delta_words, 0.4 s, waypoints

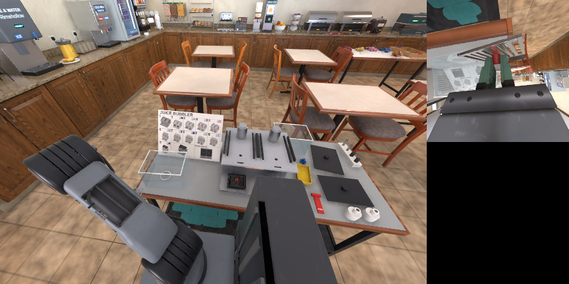R -411 711 394, 8 77 64, -99 0 12, 13. Base. Head -83 43. Camera 1530, 0 68 73, 100 0 0

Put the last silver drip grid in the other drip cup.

R right 0 close 13 B370500500
